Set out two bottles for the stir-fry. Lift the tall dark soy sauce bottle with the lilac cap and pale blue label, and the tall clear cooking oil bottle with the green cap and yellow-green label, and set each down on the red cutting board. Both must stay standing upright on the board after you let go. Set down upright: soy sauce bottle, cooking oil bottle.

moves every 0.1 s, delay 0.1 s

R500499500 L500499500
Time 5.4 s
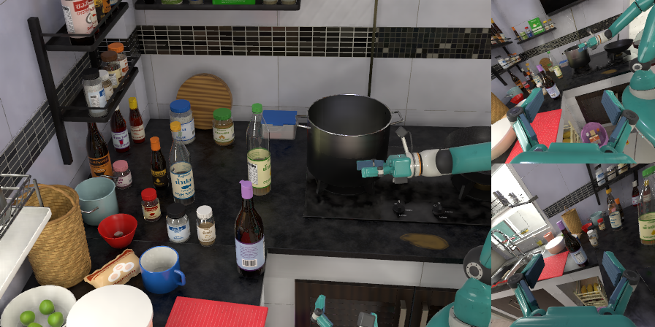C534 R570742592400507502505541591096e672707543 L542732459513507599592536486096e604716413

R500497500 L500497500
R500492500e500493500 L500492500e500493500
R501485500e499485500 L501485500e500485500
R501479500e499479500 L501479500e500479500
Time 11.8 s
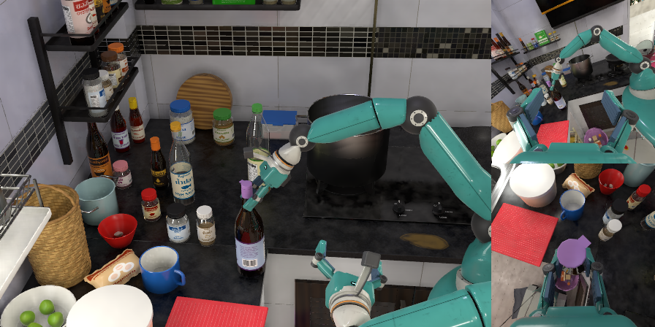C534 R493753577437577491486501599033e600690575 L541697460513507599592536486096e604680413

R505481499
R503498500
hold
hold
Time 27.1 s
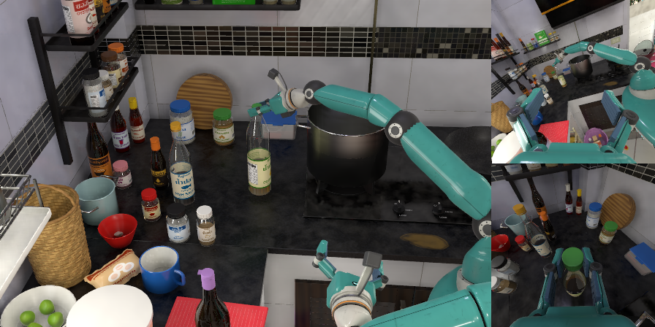C534 R501738675425547547553500585031e598714600 L542696459513507599592536486096e604680413

R501491499
R503484497
R506480496
R506485496
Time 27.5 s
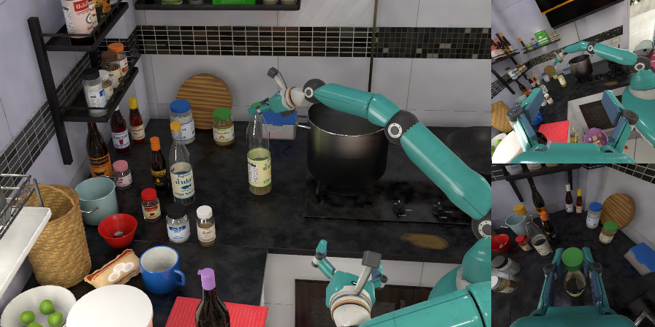C534 R501736674425547547553500585031e598714599 L541696460513507599592536486096e604680413

R503492498
hold
hold
hold
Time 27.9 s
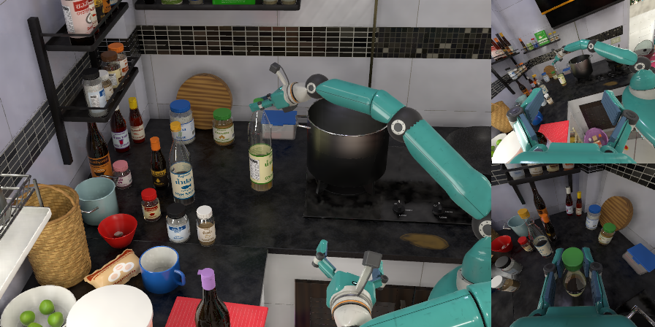C534 R502733674425547547553500585031e600711599 L541696460513507599592536486096e604680413

hold
R502496499
R502495499
hold
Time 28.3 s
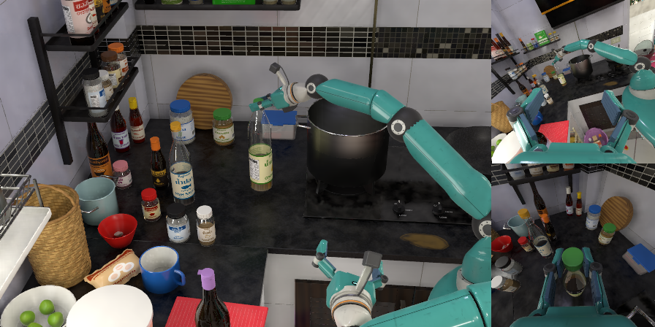C534 R502733674425547547553500585031e600711599 L541696460513507599592536486096e604680413

hold
hold
R499493491500498500500
R497488482500497500500
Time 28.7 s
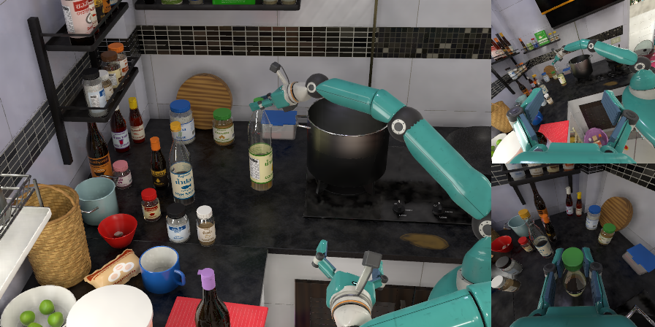C534 R503732673425547547553500585031e600711598 L541696460513507599592536486096e604680413

R495483468500495500500
R493483458500492500500
R491488449499490500500
R489493445499490500500
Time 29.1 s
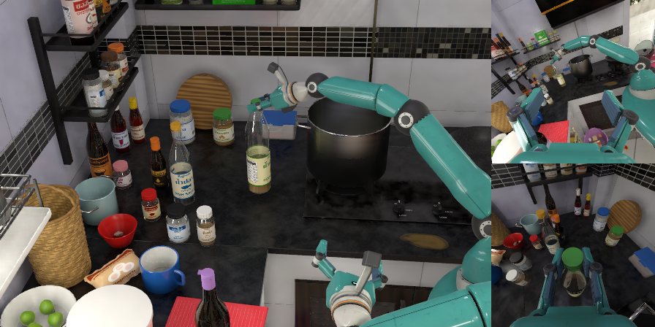C534 R500727661422547541546499589031e603702594 L541696460513507599592536485096e604680413

R488496443499490500500
R488497442500490500500
R488498443500490500500
R488497443500489500500
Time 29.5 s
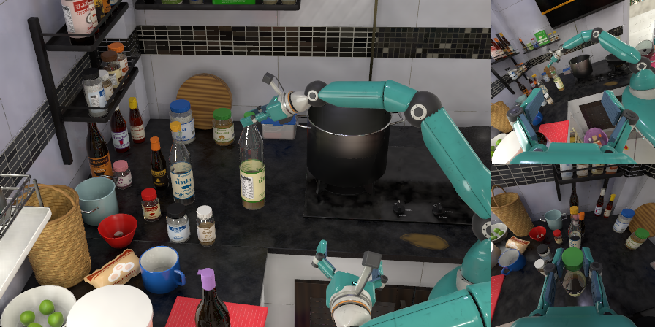C534 R495726637417547529533500594031e607693587 L541696459513507599592536485096e604680413

R488497443500489500500
R487497443499489500500
R486497443499489500500
R486497443500489500500
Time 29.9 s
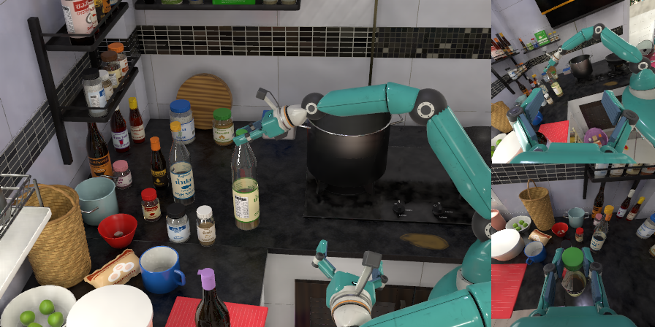C534 R489726613413547516518500598031e607689581 L541696459513507599592536486096e604680413

R487498443500490500500
R486497444500490501500
R486497444500489501500
R486497443500489500500
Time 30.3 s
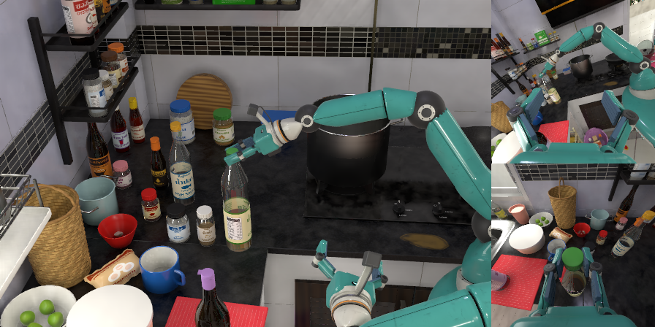C534 R482726589412547503503500600031e604688576 L541696459513507599592536486096e604680413

R486497443500490500500
R485497444500490500500
R485497445499490501500
R485497445499490501500
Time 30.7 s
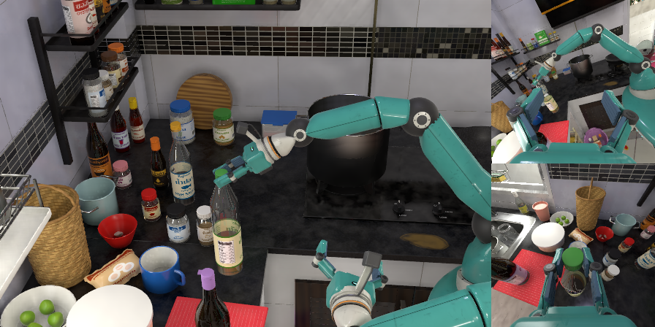C534 R476726565413547489487499599031e598689569 L541696459513507599592536486096e604680413

R485498444500491500500
R484497444500491500500
R484501446500492501500
R485505450500493501500
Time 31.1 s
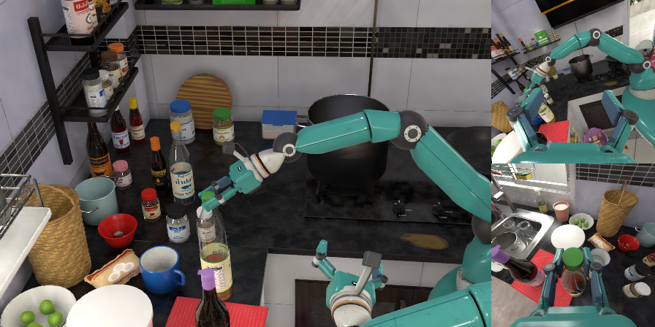C534 R468726541415548477474500597031e590693560 L541696459513507599592536486096e604680413

R490512462500495501500
R494516476
R498515490
R501510497
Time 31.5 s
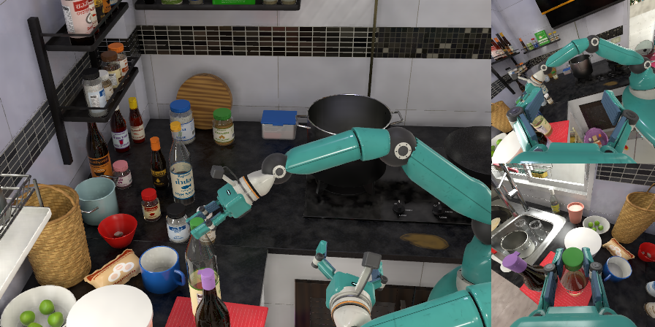C534 R463732524417547471467500594031e583699552 L541696459513507599592536486096e604680413

R502504500
hold
hold
hold
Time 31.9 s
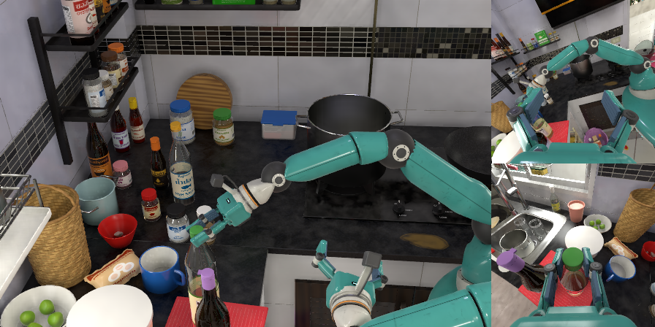C534 R463735523416547471467500594031e582700552 L541696459513507599592536486096e604680413

hold
hold
R501497501
hold
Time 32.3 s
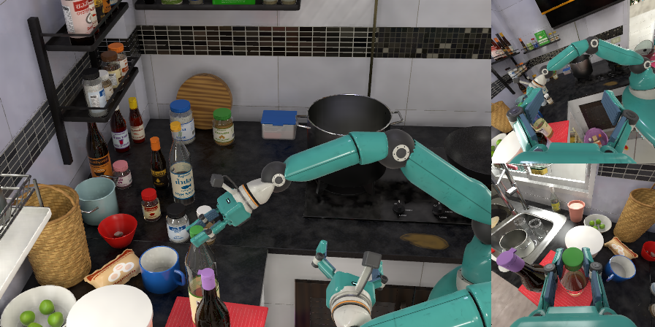C534 R463736523417547471467500594031e582700552 L541696459513507599592536486096e604680413

hold
hold
R501498499500500500515
hold
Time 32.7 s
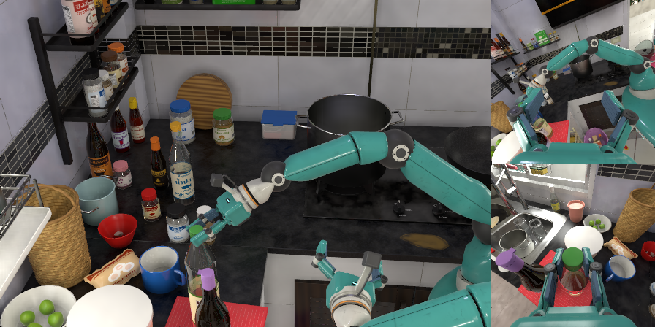C534 R463736523417547471467500594031e582700552 L541696459513507599592536486096e604680413

hold
R502498500
hold
hold
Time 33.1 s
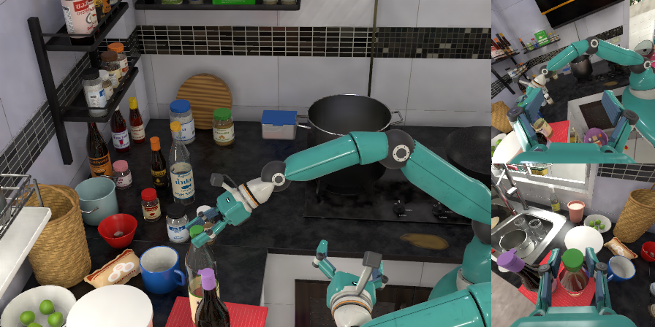C534 R463735523416547471467500594046e582700552 L542696459513507599592536486096e604680413

R502498500500500500540
R509487502500500500540
R517473505500500500540
R525459508500500500534
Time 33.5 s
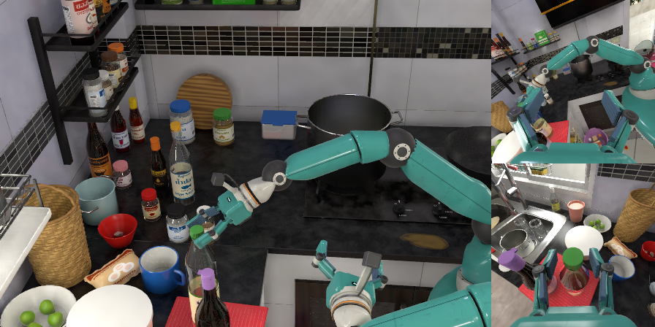C534 R464734524417547471467500594062e583698553 L541696459513507599592536486096e604680413

R528454510
R526458509
R520467507
R511481503
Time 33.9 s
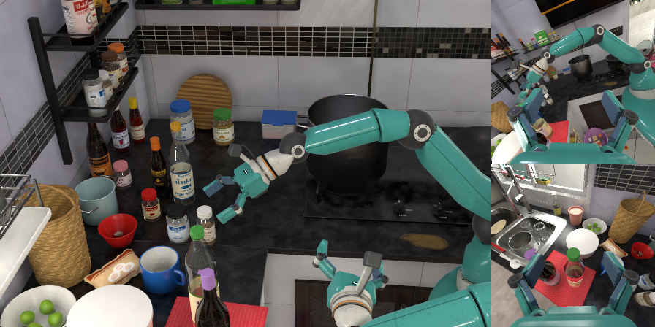C534 R475716527416546471467500594096e594688556 L542696459513507599592536485096e604680413

R504492501
hold
hold
hold
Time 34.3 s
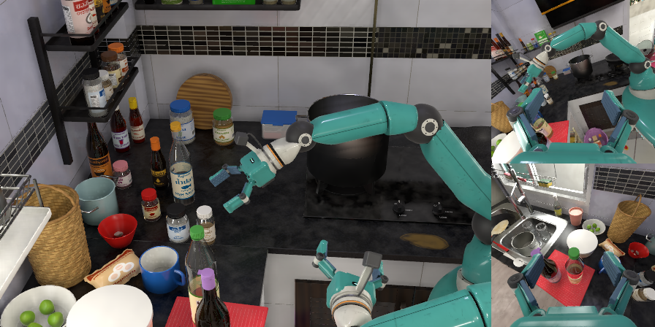C534 R478712528417547471467500594096e597686557 L541696459513507599592536486096e604680413

hold
R500499500
hold
R500499500
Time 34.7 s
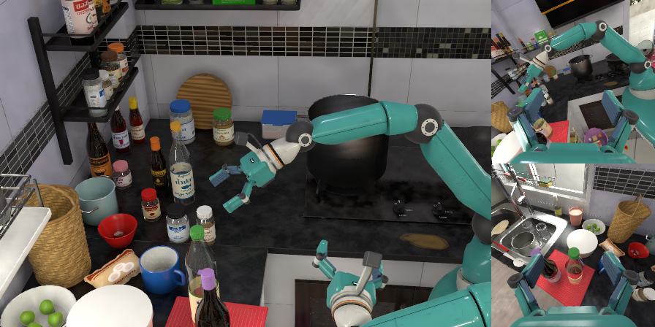C534 R478712528417547471467500594096e597686557 L542696459513507599592536486096e604680413

hold
hold
hold
hold
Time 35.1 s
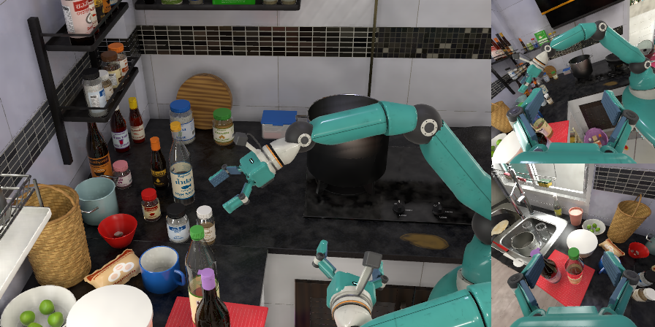C534 R477712528417547471467500594096e597686557 L542696459513507599592536486096e604680413

hold
hold
hold
hold
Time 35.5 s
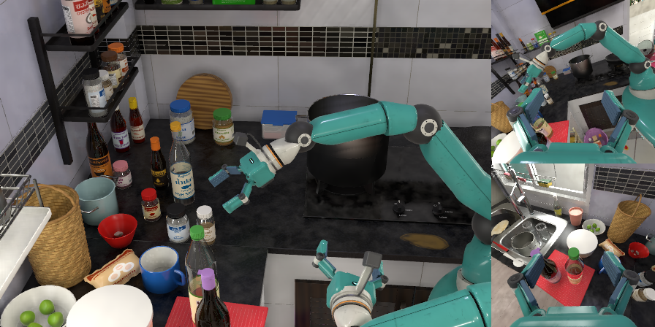C534 R477712528417547471467500594096e597686557 L542696459513507599592536486096e604680413

hold
hold
hold
hold
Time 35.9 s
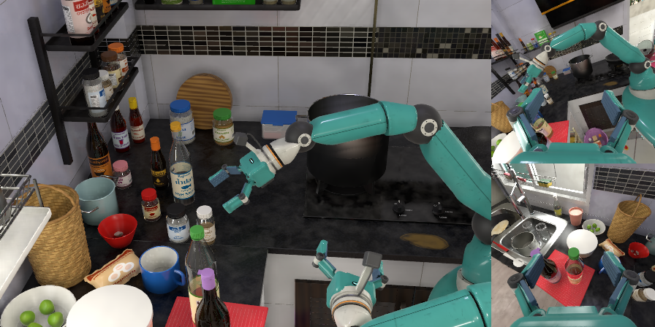C534 R477712528417547471467500594096e597686557 L542696459513507599592536486096e604680413

hold
hold
